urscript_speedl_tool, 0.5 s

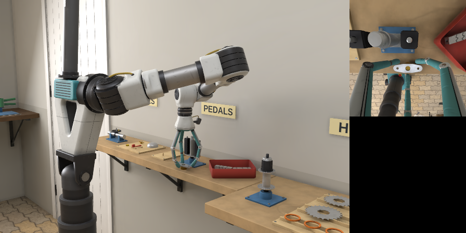R 40 446 1529, 0 100 0, 22 0 -98, 52, tips 0 -33 199, 28 16 199, -28 16 199. Camera 469, 0 16 99, 100 0 0

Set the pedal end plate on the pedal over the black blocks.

speedl(in_tool([0.001, 0.000, 0.001, 0.00, 0.00, 0.00]), a=5)
rq_move(194)
set_thumb([0.000, 0.009, 0.000])
set_index([-0.009, -0.004, 0.000])
set_middle([0.009, -0.004, 0.000])
